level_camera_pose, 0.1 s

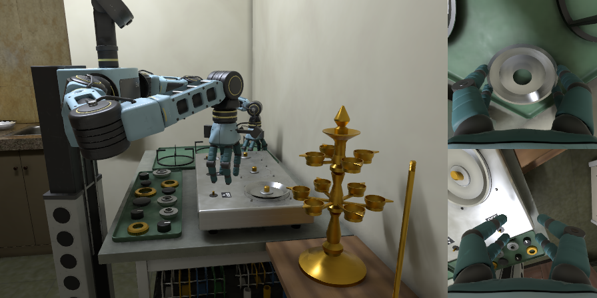R -1 268 786, -1 100 0, -32 0 -95, 46, tips 19 -31 131, 19 31 131, -19 30 131, -19 -30 131. L 136 416 1480, 0 100 0, 69 0 73, 103, tips 19 60 131, 19 -59 132, -19 -60 132, -19 59 132. Base. Camera 1302, 0 25 97, 100 2 0
R500567447499600500468500405046t500500500i500500500m500500500r500500500 L534604620500600500569500573103t500500500i500500500m500500500r500500500 B500500500

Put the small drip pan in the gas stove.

R500567446499600500468500405046t500501500m500501500r500499500 L534592616500600500569500573088t500497501i500507502m500506502r500494502
